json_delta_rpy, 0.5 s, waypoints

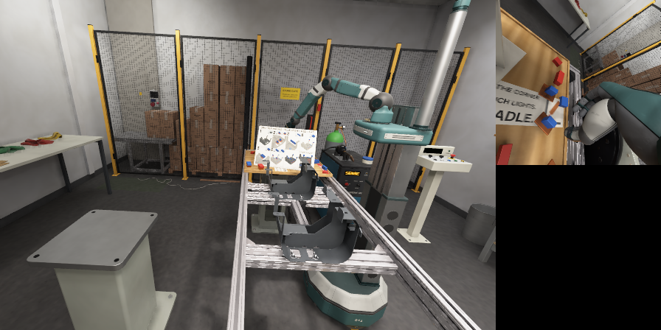R 518 -500 121, -12 -19 -97, 86 -52 -1, 33, tips 15 23 124, 21 71 126, 4 71 125. Base. Camera 729 1218 517, 3 -94 -34, -100 -5 5

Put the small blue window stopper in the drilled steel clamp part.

{"arm": {"position": {"x": 4.7, "y": 4.2, "z": -75.2}, "rotation": {"roll": 1.6, "pitch": -1.7, "yaw": -2.5}, "grip": 0.35, "thumb": {"thumb_x": 0.1, "thumb_y": -0.5, "thumb_z": 0.8}, "index": {"index_x": 0.0, "index_y": 0.1, "index_z": 0.0}}, "base": {"forward": -0.1, "left": 0.0, "turn_left": 0.0}}
